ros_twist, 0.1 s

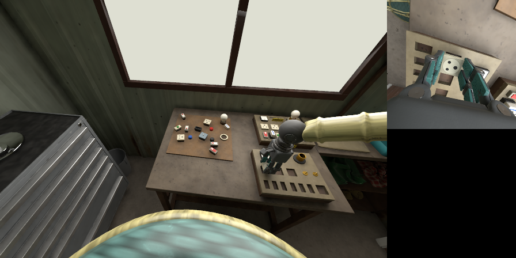R 544 -273 90, 0 0 -100, 100 7 0, 44. Base. Camera 130 13 691, 70 12 -71, 17 -99 0

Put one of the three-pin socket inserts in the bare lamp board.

twist: {linear: {x: 0.000, y: 0.007, z: -0.037}, angular: {x: 0.00, y: 0.00, z: 0.00}}
gripper: {position: 0.032}
cmd_vel: {linear: {x: 0.000, y: 0.000}, angular: {z: 0.00}}
